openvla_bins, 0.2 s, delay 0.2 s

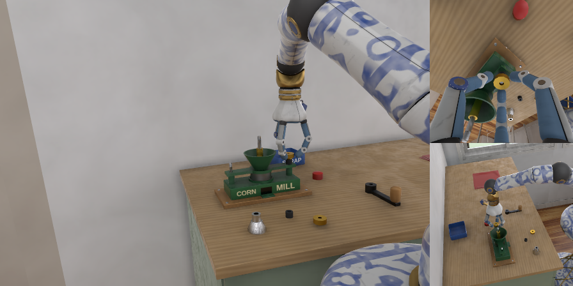R 207 27 922, 3 97 22, 38 20 -90, 35, tips 0 -25 147, 22 13 146, -22 13 147. Base. Camera 369, -8 -97 -23

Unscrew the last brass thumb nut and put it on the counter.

128 128 128 128 128 128 60 128 129 128 127 128 128 128 128 128 128 128 128
